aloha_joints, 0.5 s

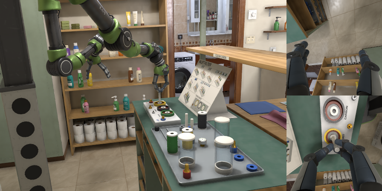R joints -37 43 40 -28 -63 -127, 616 129 986, -14 -3 -99, -98 15 13, 0, tips 0 -9 145, 12 10 147, -12 5 146. L joints 32 -6 120 -41 -113 -83, 344 462 1051, 17 10 -98, -78 62 -7, 126, tips 0 75 145, 12 -74 147, -12 -74 147. Torso joints 806. Base. Camera -96 -1131 1345, 42 87 -26, 90 -44 -5
[0.555, -0.097, 2.087, -0.710, -1.968, -1.441, 1.00, 0.000, 0.075, 0.145, 0.012, -0.074, 0.147, -0.012, -0.074, 0.147, -0.637, 0.745, 0.697, -0.480, -1.102, -2.225, 0.00, 0.000, -0.009, 0.145, 0.012, 0.010, 0.147, -0.012, 0.005, 0.146, 0.806, 0.000, 0.000, 0.000]

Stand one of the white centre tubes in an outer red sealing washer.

[0.555, -0.097, 2.087, -0.710, -1.968, -1.442, 1.00, 0.000, 0.075, 0.145, 0.012, -0.074, 0.147, -0.012, -0.074, 0.147, -0.637, 0.745, 0.697, -0.481, -1.101, -2.225, 0.20, 0.000, -0.022, 0.145, 0.012, 0.022, 0.147, -0.012, 0.022, 0.147, 0.806, 0.000, 0.000, 0.000]
